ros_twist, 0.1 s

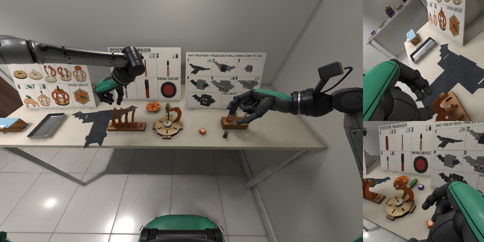R 422 -173 219, -12 75 -65, 99 17 1, 34, tips 15 13 124, 15 81 125, 7 43 74, -10 40 66, -22 39 59. L 547 281 170, 2 19 -98, -9 -98 -19, 15, tips 15 -32 125, 24 -62 126, 7 -62 125, -9 -40 66, -22 -39 59. Base. Head 0 40. Camera 142 0 488, 68 0 -74, 0 -100 0

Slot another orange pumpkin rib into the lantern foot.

right_twist: {linear: {x: 0.000, y: 0.000, z: 0.000}, angular: {x: 0.00, y: 0.00, z: 0.00}}
right_gripper: {position: 0.034}
right_thumb: {thumb_x: 0.000, thumb_y: 0.000, thumb_z: 0.000}
right_index: {index_x: 0.000, index_y: 0.000, index_z: 0.000}
right_middle: {middle_x: 0.000, middle_y: 0.000, middle_z: 0.000}
right_ring: {ring_x: 0.000, ring_y: 0.000, ring_z: 0.000}
right_little: {little_x: 0.000, little_y: 0.000, little_z: 0.000}
left_twist: {linear: {x: -0.006, y: 0.034, z: -0.092}, angular: {x: 0.00, y: 0.00, z: 0.00}}
left_gripper: {position: 0.015}
left_thumb: {thumb_x: 0.000, thumb_y: 0.000, thumb_z: 0.000}
left_index: {index_x: 0.000, index_y: 0.000, index_z: 0.000}
left_middle: {middle_x: 0.000, middle_y: 0.000, middle_z: 0.000}
left_ring: {ring_x: 0.000, ring_y: 0.000, ring_z: 0.000}
left_little: {little_x: 0.000, little_y: 0.000, little_z: 0.000}
cmd_vel: {linear: {x: 0.000, y: 0.000}, angular: {z: 0.00}}
head: {pan: 0.00, tilt: 0.00}
